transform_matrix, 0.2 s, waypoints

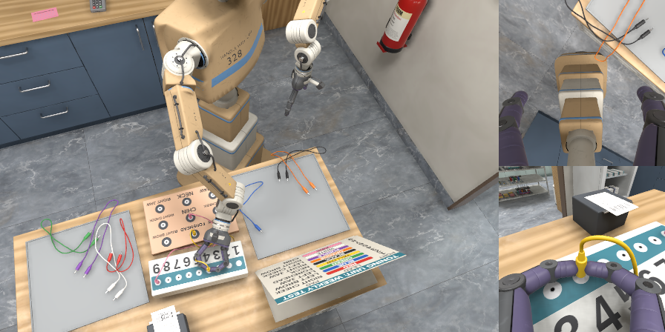R 391 -696 85, 24 -89 -38, -97 -25 -1, 6, tips 0 -12 130, 0 10 131. L 346 -17 266, 0 0 -100, 0 -100 0, 126, tips 0 75 146, 0 -74 147. Base. Camera 607 -865 1310, -22 42 -88, 86 52 3
right matrix: 0.084 -0.968 0.237 0.391 -0.372 -0.251 -0.894 -0.696 0.924 -0.013 -0.381 0.085; gripper: 0.006; thumb: 0.000 -0.012 0.130; index: 0.000 0.010 0.131
left matrix: 1.000 0.000 0.000 0.346 0.000 -1.000 0.000 -0.017 0.000 0.000 -1.000 0.266; gripper: 0.126; thumb: 0.000 0.075 0.146; index: 0.000 -0.074 0.147
base: 0.000 0.000 0.000

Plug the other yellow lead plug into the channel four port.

right matrix: 0.087 -0.968 0.237 0.390 -0.378 -0.252 -0.891 -0.695 0.922 -0.012 -0.388 0.074; gripper: 0.000; thumb: 0.000 0.001 0.121; index: 0.000 -0.011 0.117
left matrix: 1.000 0.000 -0.001 0.347 0.000 -1.000 0.001 -0.017 -0.001 -0.001 -1.000 0.266
